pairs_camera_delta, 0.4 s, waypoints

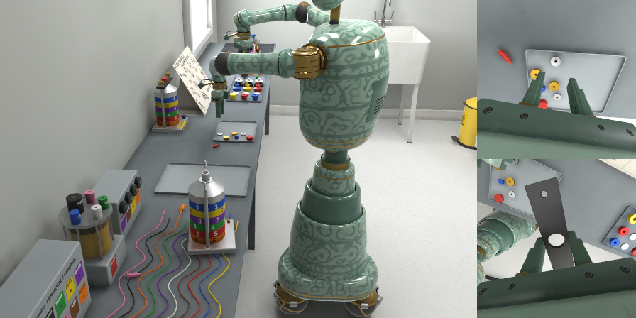R 23 -453 2294, 0 90 44, -49 -38 78, 39. L -85 -211 2216, 1 91 42, 27 -41 87, 38. Base. Camera 920, -1 -89 -45

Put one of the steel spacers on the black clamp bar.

R: position x=+0 y=+0 z=+0 grip=-38 | L: position x=-2 y=+85 z=+39 rotation rx=+0.2 ry=-0.5 rz=-0.3 | base forward=+0 left=+0 turn_left=+0.0
